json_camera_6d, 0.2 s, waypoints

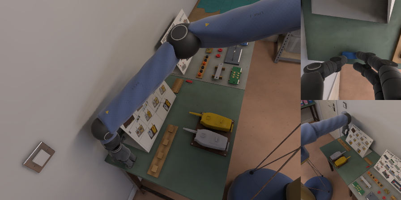R -130 321 981, 14 61 78, 92 21 -33, 17, tips 0 -21 177, 15 22 178, -15 16 177. Base. Camera 979, -15 -61 -78
{"arm": {"position": [-0.130, 0.321, 0.981], "rotation": [0.370, -0.760, 0.534, 0.919, 0.214, -0.331], "gripper": 0.017, "thumb": [0.000, -0.021, 0.177], "index": [0.015, 0.022, 0.178], "middle": [-0.015, 0.016, 0.177]}, "base": [0.000, 0.000, 0.000]}

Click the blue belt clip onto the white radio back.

{"arm": {"position": [-0.121, 0.289, 0.947], "rotation": [0.362, -0.763, 0.536, 0.922, 0.208, -0.327], "gripper": 0.003, "thumb": [0.000, -0.017, 0.175], "index": [0.015, 0.017, 0.177], "middle": [-0.015, 0.016, 0.177]}, "base": [0.000, 0.000, 0.000]}
